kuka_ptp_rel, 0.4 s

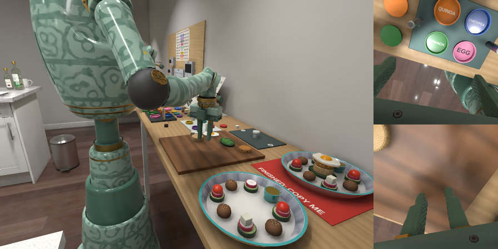R joints 7 44 -26 113 80 -116 39, 324 -300 88, 0 1 -100, 56 -83 -1, 27. L joints 31 76 -50 126 98 -98 76, 307 353 192, 0 0 -100, 0 -100 0, 110. Torso joints 525. Base. Camera -33 -863 357, 42 85 -32, 90 -44 2

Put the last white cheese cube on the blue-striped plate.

R: PTP_REL {A1 12.57, A2 -16.14, A3 -13.25, A4 -7.25, A5 -1.92, A6 -10.08, A7 2.30}
L: PTP_REL {A1 -0.03, A2 -0.06, A3 -0.03, A4 -0.04, A5 -0.07, A6 0.00, A7 0.01}
